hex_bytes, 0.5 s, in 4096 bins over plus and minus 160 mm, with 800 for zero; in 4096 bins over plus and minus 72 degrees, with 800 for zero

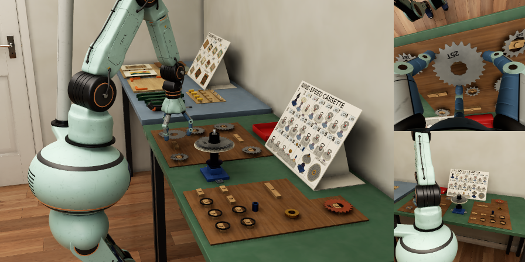R -98 658 1840, 0 100 0, 45 0 89, 99, tips 0 -59 146, 50 28 147, -49 28 147. Base. Camera 718, 0 33 94, 100 1 0

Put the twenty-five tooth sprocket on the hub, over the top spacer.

3DB55251A7FD80B83D686800800800800800800800800800800800800
